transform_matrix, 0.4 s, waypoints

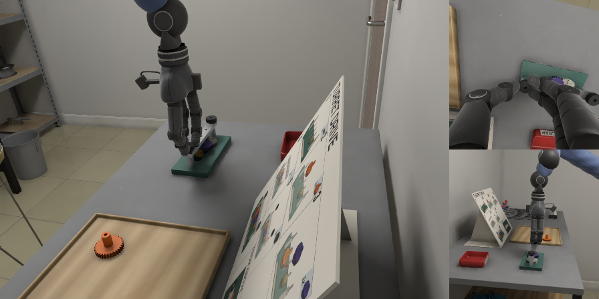R 708 -62 905, 0 -1 -100, 20 98 -1, 15, tips 0 -20 176, 15 16 178, -15 19 178. Base. Camera 796 -805 1282, -1 88 -48, 100 -4 -8
matrix: -0.979 0.204 0.004 0.708 0.204 0.979 -0.008 -0.062 -0.006 -0.007 -1.000 0.905; gripper: 0.015; thumb: 0.000 -0.020 0.176; index: 0.015 0.016 0.178; middle: -0.015 0.019 0.178
base: 0.000 0.000 0.000

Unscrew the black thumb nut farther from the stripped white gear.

matrix: -0.826 -0.564 0.004 0.709 -0.564 0.826 -0.006 -0.062 0.000 -0.008 -1.000 0.904; gripper: 0.000; thumb: 0.000 -0.006 0.171; index: 0.015 0.007 0.174; middle: -0.015 0.007 0.174
